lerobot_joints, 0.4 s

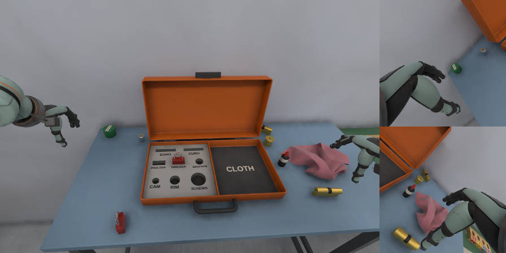R joints 3 64 27 125 86 -97 57, 436 -428 132, 14 -2 -99, 98 -10 14, 81, tips 13 -10 103, 18 89 104, 3 90 105. L joints 81 86 -65 113 88 -72 74, 550 305 159, 6 -1 -100, -100 0 -6, 60, tips 13 -3 105, 18 -76 106, 3 -76 106. Torso joints 220. Base. Camera 164 2 493, 77 -6 -64, -6 -100 2
{"right_j1.pos": 3.0, "right_j2.pos": 64.5, "right_j3.pos": 27.0, "right_j4.pos": 125.5, "right_j5.pos": 85.9, "right_j6.pos": -96.6, "right_j7.pos": 56.8, "right_grip.pos": 100, "right_thumb_x.pos": 12.7, "right_thumb_y.pos": -10.5, "right_thumb_z.pos": 103.3, "right_index_x.pos": 17.8, "right_index_y.pos": 89.0, "right_index_z.pos": 104.3, "right_middle_x.pos": 3.4, "right_middle_y.pos": 89.7, "right_middle_z.pos": 105.3, "left_j1.pos": 81.1, "left_j2.pos": 86.1, "left_j3.pos": -65.1, "left_j4.pos": 112.6, "left_j5.pos": 88.1, "left_j6.pos": -72.3, "left_j7.pos": 74.2, "left_grip.pos": 74, "left_thumb_x.pos": 12.5, "left_thumb_y.pos": -3.2, "left_thumb_z.pos": 104.7, "left_index_x.pos": 18.0, "left_index_y.pos": -75.9, "left_index_z.pos": 105.7, "left_middle_x.pos": 3.4, "left_middle_y.pos": -75.8, "left_middle_z.pos": 105.7, "t1.pos": 219.8, "forward.pos": 0.0, "left.pos": 0.0, "turn_left.pos": 0.0}

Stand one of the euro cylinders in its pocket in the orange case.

{"right_j1.pos": 3.2, "right_j2.pos": 64.8, "right_j3.pos": 26.7, "right_j4.pos": 125.9, "right_j5.pos": 85.9, "right_j6.pos": -96.8, "right_j7.pos": 57.5, "right_grip.pos": 100, "right_thumb_x.pos": 12.6, "right_thumb_y.pos": -10.3, "right_thumb_z.pos": 103.3, "right_index_x.pos": 17.8, "right_index_y.pos": 89.0, "right_index_z.pos": 104.3, "right_middle_x.pos": 3.4, "right_middle_y.pos": 89.6, "right_middle_z.pos": 105.3, "left_j1.pos": 80.8, "left_j2.pos": 86.4, "left_j3.pos": -65.1, "left_j4.pos": 112.5, "left_j5.pos": 88.1, "left_j6.pos": -71.7, "left_j7.pos": 73.6, "left_grip.pos": 74, "left_thumb_x.pos": 12.6, "left_thumb_y.pos": -3.3, "left_thumb_z.pos": 104.7, "left_index_x.pos": 18.0, "left_index_y.pos": -76.1, "left_index_z.pos": 105.7, "left_middle_x.pos": 3.3, "left_middle_y.pos": -76.0, "left_middle_z.pos": 105.7, "t1.pos": 219.8, "forward.pos": 0.9, "left.pos": 4.2, "turn_left.pos": -0.2}
